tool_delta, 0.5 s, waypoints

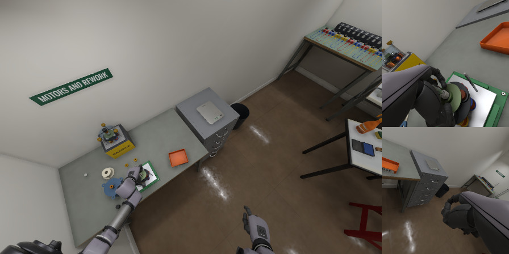R 260 772 -77, 0 100 0, 31 0 95, 0, tips 32 78 94, 26 110 121, 5 41 64, -11 37 59, -27 36 54. L -341 957 173, 0 100 0, 18 0 -98, 21, tips 16 -21 108, 23 -72 110, 5 -44 74, -11 -40 66, -27 -38 60. Base. Camera 1019, 0 87 50, 100 0 0

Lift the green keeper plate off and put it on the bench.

Rt500500500i500500500m500499500r500500500l500500500 L500500504500500500496t500497500i500504500m500500500r500500501l500500501 B500500500
